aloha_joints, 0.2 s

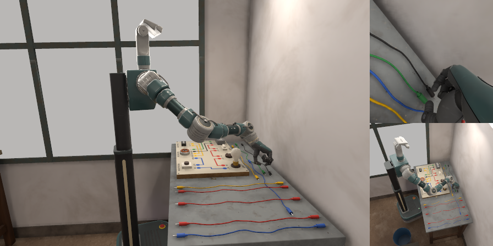R joints 40 38 -49 72 17 -69 38, 619 -341 837, -17 -33 -93, 96 -25 -9, 10, tips 18 29 107, 17 65 108, 6 44 74, -10 40 66, -22 39 59. Torso joints 789. Base. Camera -75 -1246 1323, 27 94 -22, 96 -28 -2
[0.698, 0.669, -0.856, 1.259, 0.298, -1.213, 0.659, 0.10, 0.018, 0.029, 0.107, 0.017, 0.065, 0.108, 0.006, 0.044, 0.074, -0.010, 0.040, 0.066, -0.022, 0.039, 0.059, 0.789, 0.000, 0.000, 0.000]

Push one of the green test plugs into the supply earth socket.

[0.738, 0.603, -0.929, 1.223, 0.128, -1.355, 0.717, 0.11, 0.018, 0.029, 0.106, 0.017, 0.064, 0.108, 0.006, 0.044, 0.073, -0.010, 0.040, 0.066, -0.021, 0.040, 0.059, 0.789, 0.000, 0.000, 0.000]
